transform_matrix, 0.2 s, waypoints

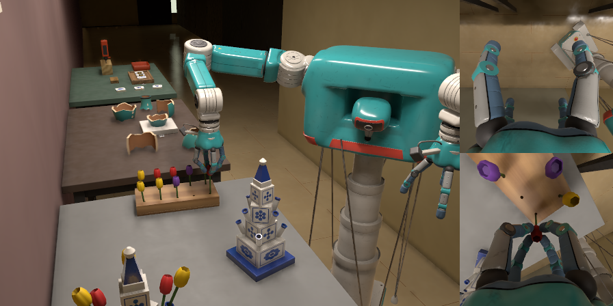R 386 -403 121, -1 -1 -100, -73 69 0, 18, tips 0 -15 123, 15 0 123, 0 16 123, -15 0 123. L 520 217 249, 0 0 -100, 0 -100 0, 126, tips 0 73 123, 73 0 123, 0 -73 123, -73 0 123. Base. Camera 1396 175 679, -82 -41 -40, -45 89 0
right matrix: -0.685 -0.728 -0.007 0.386 -0.728 0.685 -0.014 -0.403 0.015 -0.004 -1.000 0.121; gripper: 0.018; thumb: 0.000 -0.015 0.123; index: 0.015 0.000 0.123; middle: 0.000 0.016 0.123; ring: -0.015 0.000 0.123
left matrix: 1.000 0.001 -0.001 0.520 0.001 -1.000 0.000 0.217 -0.001 0.000 -1.000 0.249; gripper: 0.126; thumb: 0.000 0.073 0.123; index: 0.073 0.000 0.123; middle: 0.000 -0.073 0.123; ring: -0.073 0.000 0.123
base: 0.000 0.000 0.000

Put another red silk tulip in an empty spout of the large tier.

right matrix: -0.704 -0.710 0.007 0.394 -0.709 0.703 -0.045 -0.369 0.027 -0.037 -0.999 0.140; gripper: 0.003; thumb: 0.000 -0.013 0.122; index: 0.011 0.000 0.121; middle: 0.000 0.012 0.121; ring: -0.011 0.000 0.121
left matrix: 1.000 0.001 0.000 0.521 0.001 -1.000 0.000 0.218 0.000 0.000 -1.000 0.249
